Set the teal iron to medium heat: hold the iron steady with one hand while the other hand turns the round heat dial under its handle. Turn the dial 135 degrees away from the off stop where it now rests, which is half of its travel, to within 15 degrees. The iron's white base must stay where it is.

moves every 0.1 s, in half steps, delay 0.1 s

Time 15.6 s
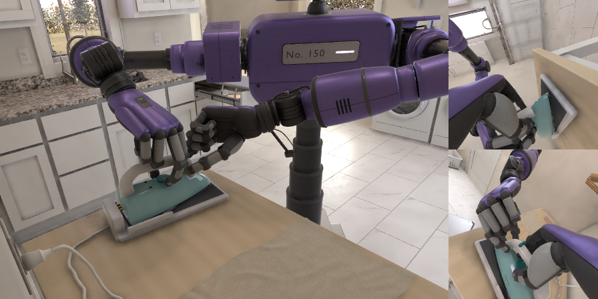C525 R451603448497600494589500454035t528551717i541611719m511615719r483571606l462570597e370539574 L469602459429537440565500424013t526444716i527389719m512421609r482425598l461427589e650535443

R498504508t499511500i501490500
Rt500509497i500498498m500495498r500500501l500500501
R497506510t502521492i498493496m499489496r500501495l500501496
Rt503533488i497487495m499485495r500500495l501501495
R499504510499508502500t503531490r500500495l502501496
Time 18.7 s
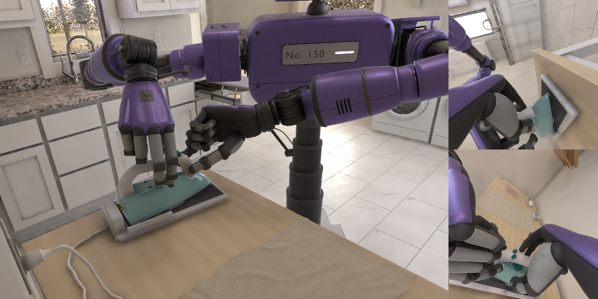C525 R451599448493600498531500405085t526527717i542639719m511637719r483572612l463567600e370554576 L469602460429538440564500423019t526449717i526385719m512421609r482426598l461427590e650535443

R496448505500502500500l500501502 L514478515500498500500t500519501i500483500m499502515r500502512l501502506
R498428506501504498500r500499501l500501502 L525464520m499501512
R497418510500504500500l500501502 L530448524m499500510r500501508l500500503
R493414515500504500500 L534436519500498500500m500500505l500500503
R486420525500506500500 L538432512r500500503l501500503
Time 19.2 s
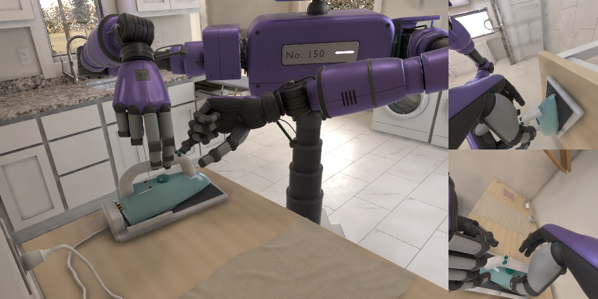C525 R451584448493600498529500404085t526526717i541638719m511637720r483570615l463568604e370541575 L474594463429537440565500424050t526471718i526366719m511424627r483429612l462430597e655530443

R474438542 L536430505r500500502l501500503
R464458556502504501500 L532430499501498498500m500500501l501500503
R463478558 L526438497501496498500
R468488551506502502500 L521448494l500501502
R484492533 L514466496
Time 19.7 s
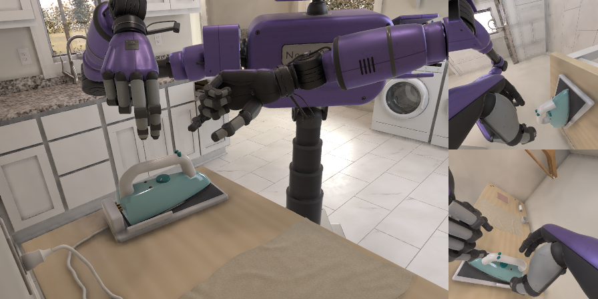C525 R443568459495600494524495403085t526526717i541638719m511637720r483570615l463568604e372567572 L484575463431538439566500425050t526471718i526365719m511424630r483429616l462430602e666509446

Ll501501501
R501498504 L502498501l501501501
hold
hold
hold
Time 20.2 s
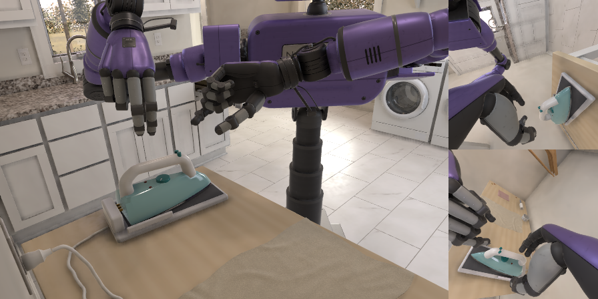C525 R441568462493600498524500403085t526527717i541638719m511637720r483570615l463568604e371561573 L486573462431538438567500426050t526471718i526365719m511424630r483429616l463431604e667507447

hold
L499498502
hold
hold
hold
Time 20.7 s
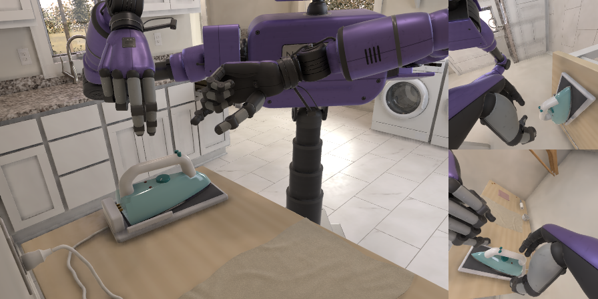C525 R441568462493600498524500403085t526527717i541638719m511637720r483570615l463568604e371561573 L486572462431538438567500426050t526471718i526365719m511424630r483429616l463432604e666507447

hold
hold
hold
hold
hold
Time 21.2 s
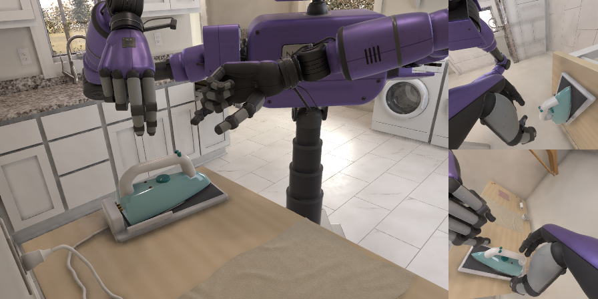C525 R441568462493600498524500403085t526527717i541638719m511637720r483570615l463568604e371561573 L486572462431538438567500426050t526471718i526365719m511424630r483429616l463432604e666507447

done
